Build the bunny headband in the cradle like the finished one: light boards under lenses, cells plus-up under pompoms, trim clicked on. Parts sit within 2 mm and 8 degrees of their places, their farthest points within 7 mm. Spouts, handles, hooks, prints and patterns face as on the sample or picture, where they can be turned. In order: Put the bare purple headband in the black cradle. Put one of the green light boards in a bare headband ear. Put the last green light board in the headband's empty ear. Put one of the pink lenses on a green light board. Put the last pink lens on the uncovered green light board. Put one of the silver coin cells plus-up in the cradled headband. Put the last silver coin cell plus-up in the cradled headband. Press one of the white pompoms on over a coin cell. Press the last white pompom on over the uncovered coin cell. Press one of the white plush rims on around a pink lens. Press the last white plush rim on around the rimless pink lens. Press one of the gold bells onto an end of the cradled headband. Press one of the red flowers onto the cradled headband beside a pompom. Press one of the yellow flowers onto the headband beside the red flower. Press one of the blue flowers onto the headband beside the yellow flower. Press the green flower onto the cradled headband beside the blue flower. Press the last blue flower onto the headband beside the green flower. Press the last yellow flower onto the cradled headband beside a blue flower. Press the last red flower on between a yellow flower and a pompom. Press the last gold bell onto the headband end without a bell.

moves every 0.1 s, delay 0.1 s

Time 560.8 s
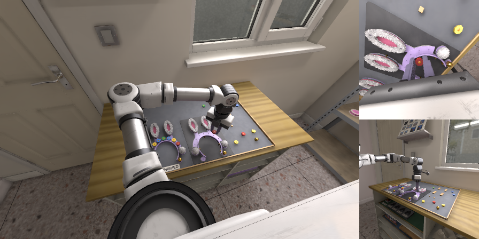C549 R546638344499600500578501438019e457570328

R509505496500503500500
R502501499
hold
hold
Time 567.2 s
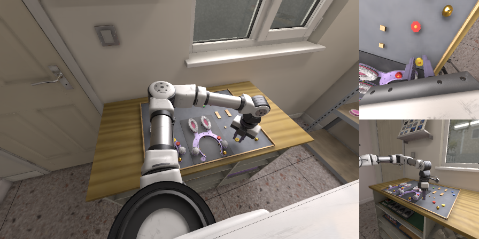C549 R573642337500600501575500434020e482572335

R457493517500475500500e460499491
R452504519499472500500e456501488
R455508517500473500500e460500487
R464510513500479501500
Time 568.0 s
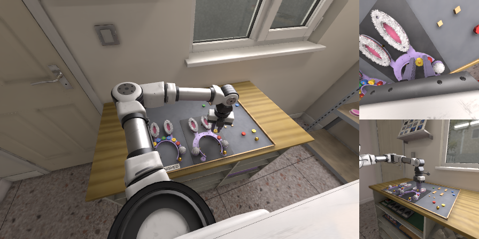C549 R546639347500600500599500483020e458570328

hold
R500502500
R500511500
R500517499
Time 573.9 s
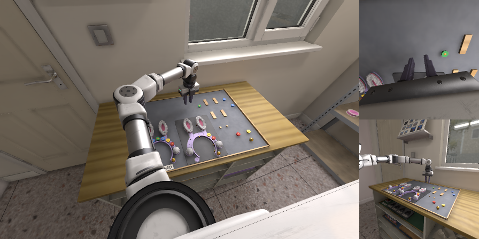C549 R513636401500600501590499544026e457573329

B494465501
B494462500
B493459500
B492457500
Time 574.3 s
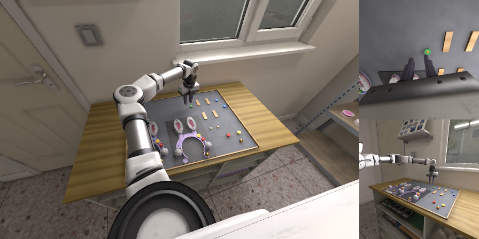C549 R513636401500600501590499544026e456573328

R500500500 B492456501
B493455501
B493455501
B492456501
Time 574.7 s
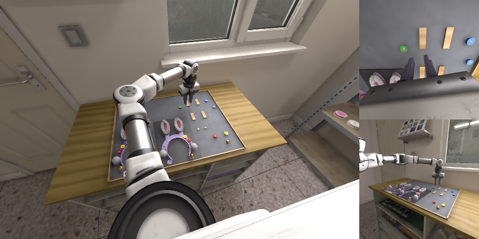C549 R513636401500600501590499544026e456573328

B492457501
B493458500
B493460500
B493462500
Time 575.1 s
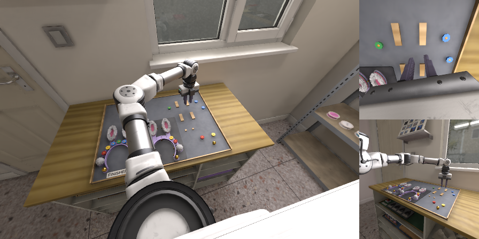C549 R513636401500600501590499544026e456573328

B494466501
B495469501
B496474501
B496478500
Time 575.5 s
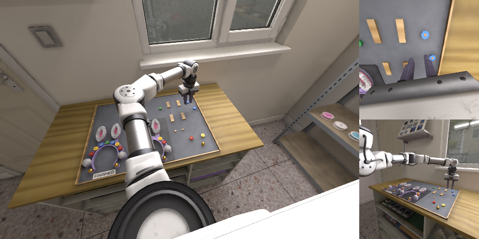C549 R513636401500600501590499544026e457573328

B497483500
B498488500
B499493500
hold
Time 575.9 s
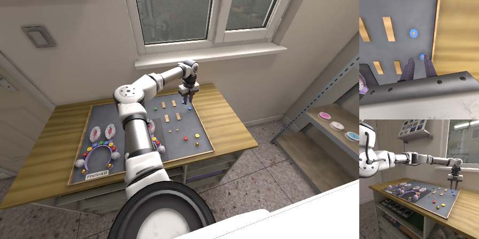C549 R513636401500600501590500544026e458573329

hold
hold
hold
hold
R505509498500499500500
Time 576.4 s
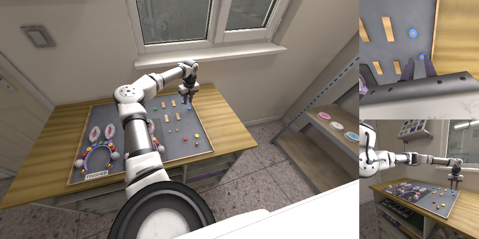C549 R513636401500600501590499544026e458573329

R509517496
R508522496500499500500
R504520498
R501516499
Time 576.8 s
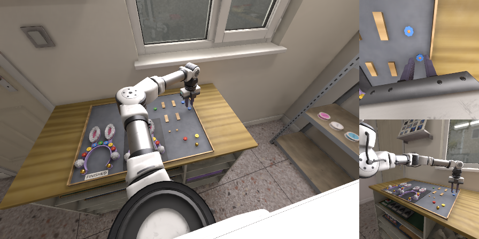C549 R515642400500600501589499545026e459575329

R500511500
R500506500
R500504500
hold
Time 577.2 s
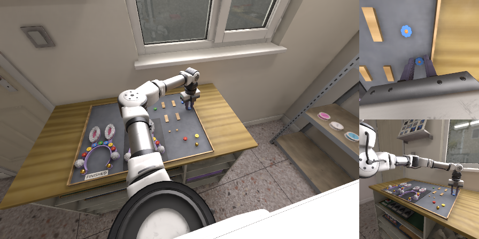C549 R515647400500600501589499545026e459578329

hold
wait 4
R499501500
hold
hold
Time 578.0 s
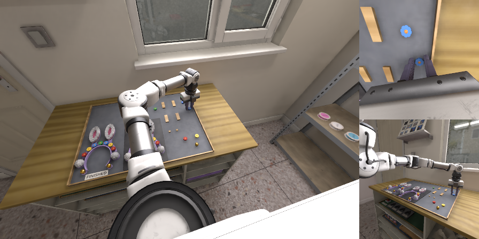C549 R515648400500600501589499545026e459578329

hold
R500500500500500500474
hold
hold
hold
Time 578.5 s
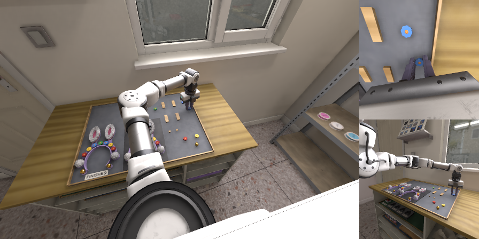C549 R515648400500600501589499545020e459578329

R500495500
R500486500
R497475496
R490465490500501500500
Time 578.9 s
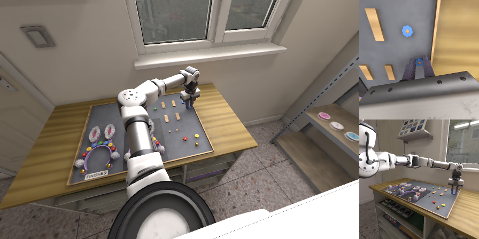C549 R515643399500600501589499545020e458575329

R479468480500502500500
R468482469500503500500
R462495462499504500500
R461499460499504500500
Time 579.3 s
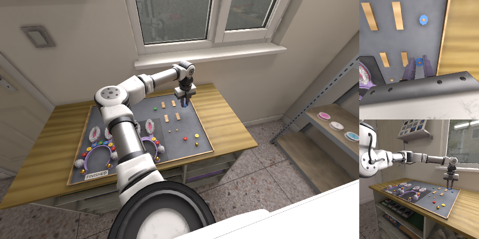C549 R505634390500600502591499542020e448570323

R461500459499504500500
R460500459500504500500
R460500460500504499500
R460500460499504500500
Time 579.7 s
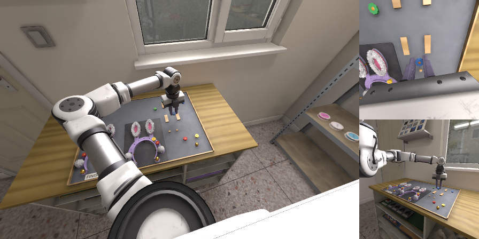C549 R489634373500600501593500536020e429567308

R460500460499504500500
R460500460500504500500
R461502460500504500500
R461506460499504500500
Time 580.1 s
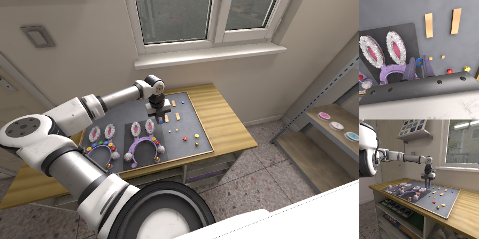C549 R470635355500600501595499530020e413566284

R466509465499503500500
R475512473499503500500
R485510484
R493505493
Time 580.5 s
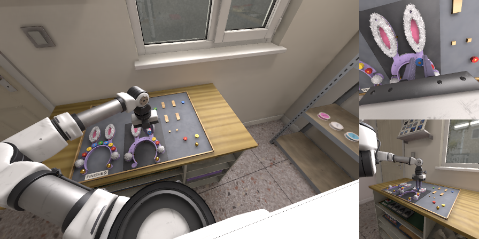C549 R459639343500600500596500526020e407567270

hold
hold
hold
R500510501
R500518500
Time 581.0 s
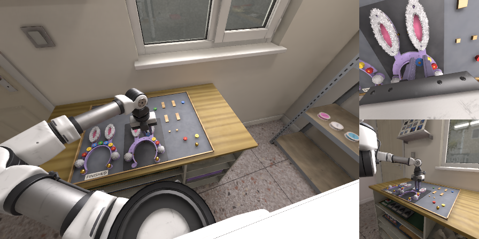C549 R458639343500600500596500526020e407567269

R500517500
R500510500
R500506500
R500505500
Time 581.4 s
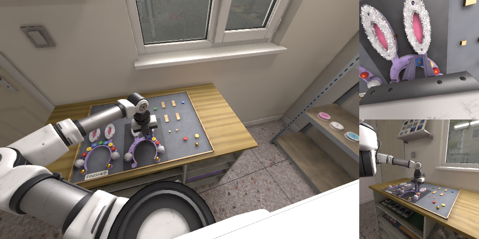C549 R458645343500600500596500526020e407570270

R500506500
R501507500
R501510500
R501512500
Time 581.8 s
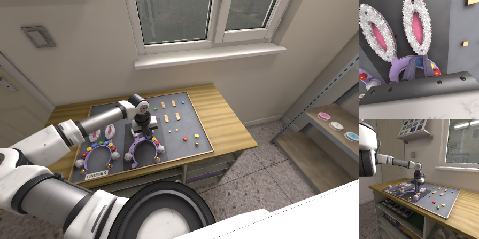C549 R458647343500600500596500526020e407571270

hold
R501509500500500500500
R501504500
R501498500
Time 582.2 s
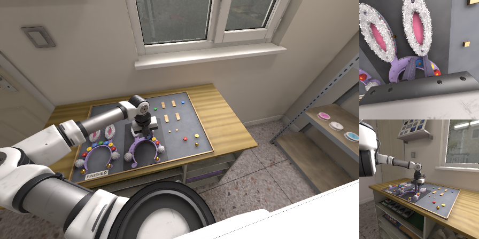C549 R458647343499600500596501527020e407571271

R501497500
hold
hold
hold
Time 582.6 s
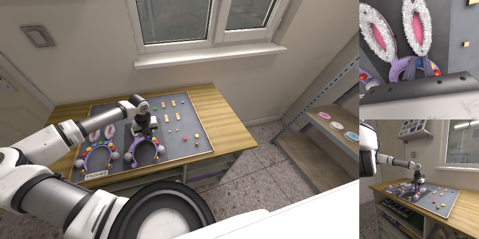C549 R458647343499600500596501527020e407571270

R501499500500500500510
R501499500500500500506
hold
hold
hold
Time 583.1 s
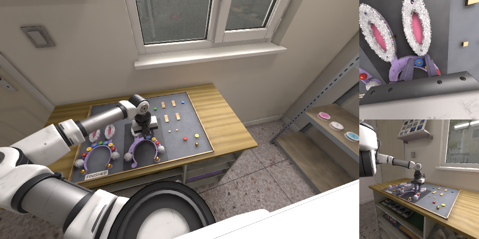C549 R458647343499600500596501526030e407571270

hold
R500499500
R500491500
R499483502
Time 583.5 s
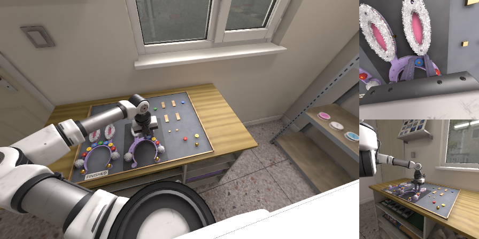C549 R458646343499600500596501527026e407570270

R499475513500499500500
R500473526500497500500
R500482541500496500500
R500495550500496500500
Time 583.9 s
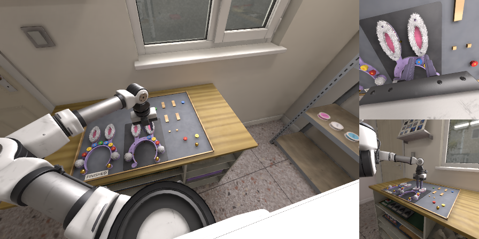C549 R458636350499600500596501529026e408566273

R501501554500496500500
R501502554500495500500
R500502554500495500500
R500503554501495500500
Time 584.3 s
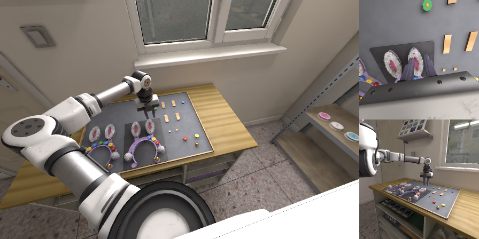C549 R459635375500600500593500536026e418568295

R500505554501495500500
R500508552501496500500
R500510543500497501500
R500510530501497501500
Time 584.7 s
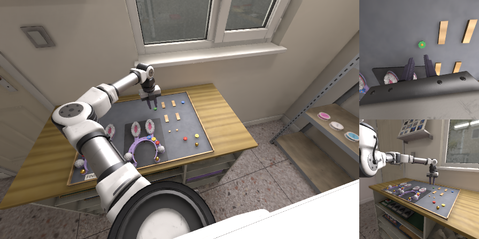C549 R459637396500600500591500541026e430573310

R500507516
hold
hold
hold
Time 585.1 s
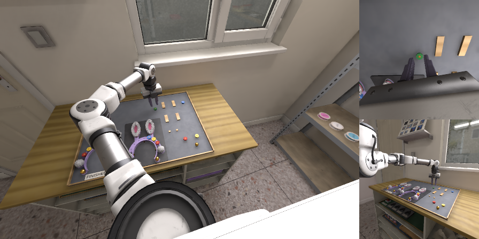C549 R459639400500600501590499543026e433574313

R500511500500500500503
R500521500
R501523499
R500517499
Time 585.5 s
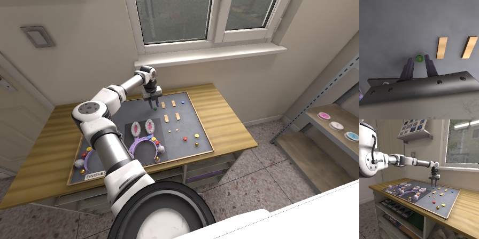C549 R459646400500600501590499543029e433577313

R500509500
hold
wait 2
R500500499500500500471
hold
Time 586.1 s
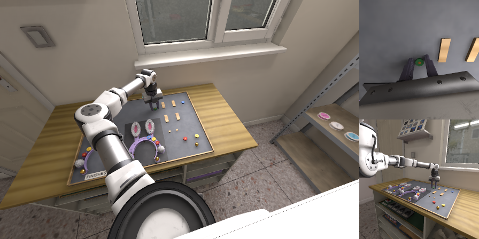C549 R459648400500600501590499543029e433578313

hold
hold
hold
hold
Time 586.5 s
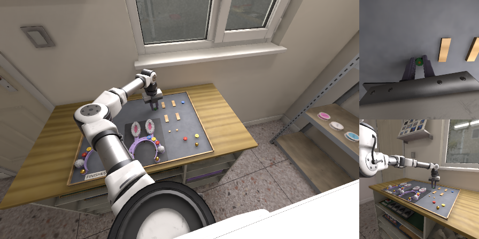C549 R459648400500600501590499543019e433578313

R500498501
R500490501
R499480499
R498470490500499500500
R497465478500497500500
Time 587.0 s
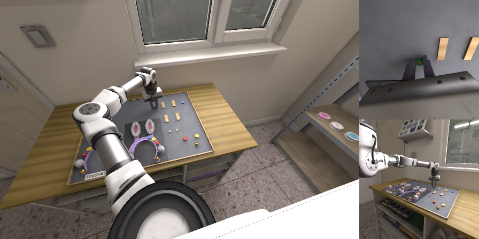C549 R459644400500600501590499543019e433576313

R495475463500495500500
R492489450499494500500
R492498444499493500500
R492499443499493499500
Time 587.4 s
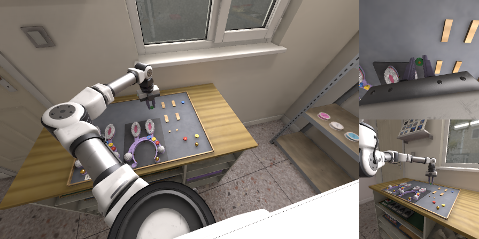C549 R457634386499600501588500548019e423569301

R492499443499493499500
R492500443499493500500
R493504443499493500500
R493508446499493500500
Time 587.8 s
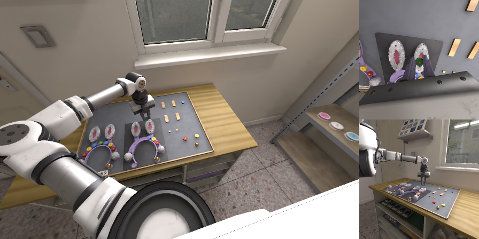C549 R453634362499600501582500557019e412565282

R494512456500494499500
R496513469500496499500e492508473
R498509484
hold
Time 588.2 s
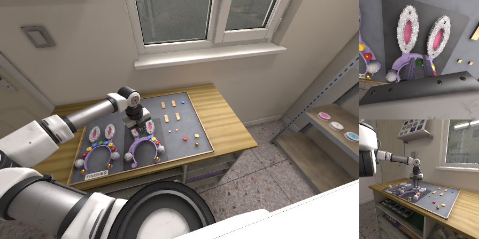C549 R451639344500600501577500563019e406566266

hold
hold
R501509500
R501517500500499501500
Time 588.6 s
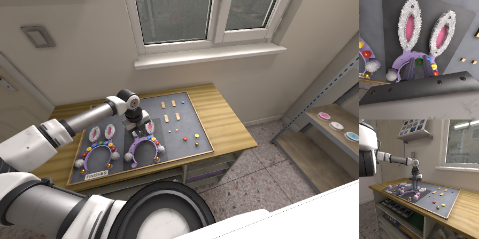C549 R450640342500600500577500564019e406567265

R501517500
R500510500
R500505500
R500505500
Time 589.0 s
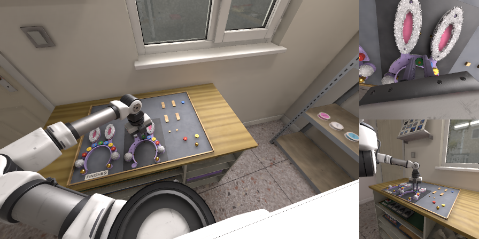C549 R451646342499600500577501564019e406569266

R500506500
R500507500
R500509500
R500512500
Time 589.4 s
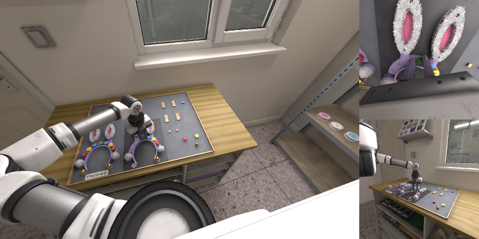C549 R450647343499600500577500564020e406570266

hold
hold
R500504500
R500499500
R500498500
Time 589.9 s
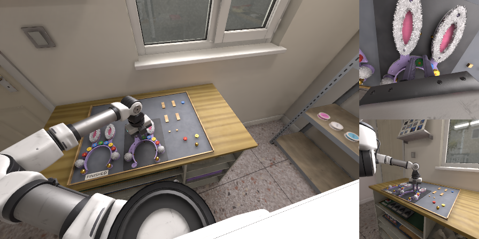C549 R450647343499600500577500564019e406570266

hold
R500498500
hold
hold
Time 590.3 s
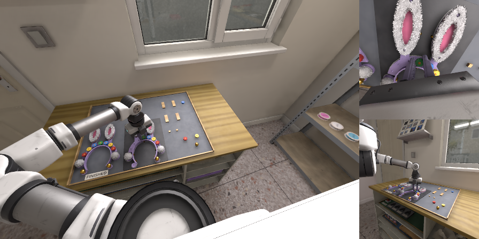C549 R450647342499600500577501564019e406570266

hold
R501499500500500500510
R501499500500500500506
hold
R500500500
R499496500
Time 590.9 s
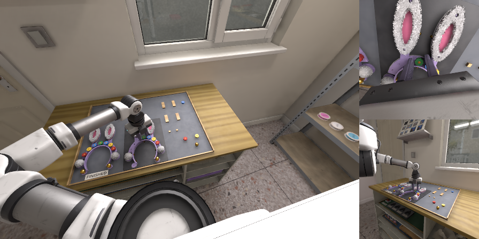C549 R451647342499600500577501564029e406570266

R499488500
R503478505
R511472515500499500500
R519476527500498500500
